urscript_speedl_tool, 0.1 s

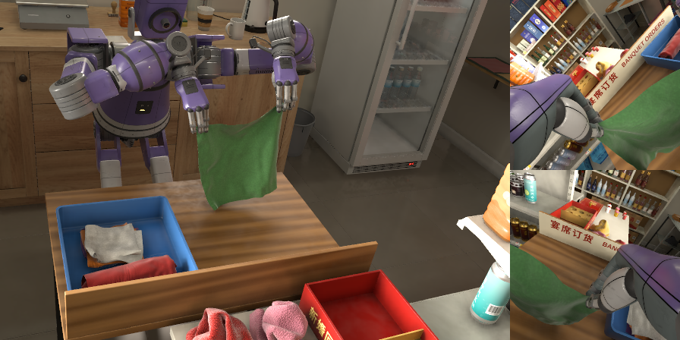R -36 663 1273, 25 97 8, 35 -2 -94, 0, tips 14 39 125, 20 50 125, 4 48 126, -13 47 122. L 169 606 1351, 14 98 -13, -13 14 98, 0, tips 14 -41 125, 20 -51 126, 4 -46 125, -12 -47 121. Base. Camera 927, 8 52 85, 99 -16 0

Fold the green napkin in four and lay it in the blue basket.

speedl(in_tool([-0.008, -0.013, -0.050, 0.03, -0.31, -0.08]), a=5) # right
rq_move(255) # right
set_thumb([0.000, 0.000, 0.000]) # right
set_index([0.000, 0.000, 0.000]) # right
set_middle([0.000, 0.000, 0.000]) # right
set_ring([0.000, 0.000, 0.000]) # right
speedl(in_tool([0.008, 0.019, 0.029, -0.24, 0.21, -0.38]), a=5) # left
rq_move(255) # left
set_thumb([0.000, 0.000, 0.000]) # left
set_index([0.000, 0.000, 0.000]) # left
set_middle([0.000, 0.000, 0.000]) # left
set_ring([0.000, 0.000, 0.000]) # left
set_base([0.000, 0.000, 0.00])
